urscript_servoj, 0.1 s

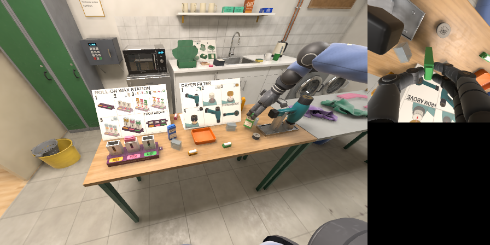R joints 136 76 -128 113 -74 11 3, 684 -526 125, 26 18 -95, -56 83 0, 17, tips 0 -21 176, 15 18 178, -15 19 178. Torso joints 552. Base. Head -8 39. Camera 139 -21 559, 77 -11 -63, -15 -99 -1
servoj([2.3677, 1.3248, -2.2256, 1.9686, -1.2884, 0.1984, 0.0469])
rq_move(227)
set_thumb([0.000, -0.021, 0.176])
set_index([0.015, 0.018, 0.178])
set_middle([-0.015, 0.019, 0.178])
set_torso([0.552])
set_base([0.000, 0.000, 0.0000])
set_head([-0.1456, 0.6782])

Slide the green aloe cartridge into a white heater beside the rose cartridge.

servoj([2.3916, 1.2755, -2.1796, 1.9992, -1.3241, 0.2584, 0.0520])
rq_move(252)
set_thumb([0.000, -0.007, 0.171])
set_index([0.015, 0.007, 0.174])
set_middle([-0.015, 0.010, 0.174])
set_base([0.000, 0.000, -0.0004])
